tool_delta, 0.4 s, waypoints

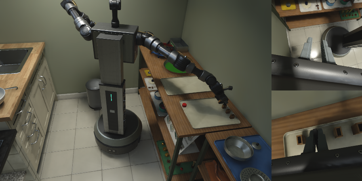R 743 989 1142, 65 76 10, 16 -1 -99, 8. L -321 865 1971, 63 77 -14, -22 1 -98, 24. Base. Camera 1061, 2 62 79, 100 -2 0

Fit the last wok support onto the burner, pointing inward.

R514500482501499501492 L499500499499500500500 B500500500
